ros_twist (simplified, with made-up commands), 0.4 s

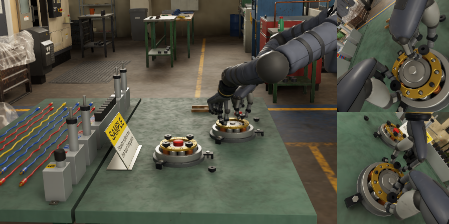R 435 24 924, 0 0 -100, 67 75 0, 12, tips 15 29 124, 16 68 126, 7 45 63, -10 43 56, -22 42 51. L 499 121 924, 0 1 -100, -62 78 1, 13, tips 18 -27 124, 17 -65 126, 7 -45 63, -10 -43 56, -22 -42 50. Base. Camera 148 1788 1435, 31 -91 -27, -95 -32 -3

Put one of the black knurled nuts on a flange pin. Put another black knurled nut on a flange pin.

right_twist: {linear: {x: -0.002, y: 0.000, z: 0.000}, angular: {x: -0.02, y: 0.00, z: 0.95}}
right_gripper: {position: 0.015}
right_thumb: {thumb_x: 0.000, thumb_y: -0.004, thumb_z: 0.000}
right_index: {index_x: 0.000, index_y: 0.002, index_z: 0.000}
right_middle: {middle_x: 0.000, middle_y: 0.000, middle_z: 0.004}
right_ring: {ring_x: 0.000, ring_y: -0.002, ring_z: 0.003}
right_little: {little_x: 0.000, little_y: 0.000, little_z: 0.000}
left_twist: {linear: {x: 0.000, y: -0.002, z: -0.001}, angular: {x: -0.01, y: 0.00, z: 0.81}}
left_gripper: {position: 0.019}
left_thumb: {thumb_x: -0.004, thumb_y: 0.005, thumb_z: 0.000}
left_index: {index_x: -0.001, index_y: -0.012, index_z: -0.002}
left_middle: {middle_x: 0.000, middle_y: 0.001, middle_z: 0.017}
left_ring: {ring_x: 0.001, ring_y: 0.008, ring_z: 0.016}
left_little: {little_x: 0.001, little_y: 0.004, little_z: 0.013}
cmd_vel: {linear: {x: 0.000, y: 0.000}, angular: {z: 0.000}}
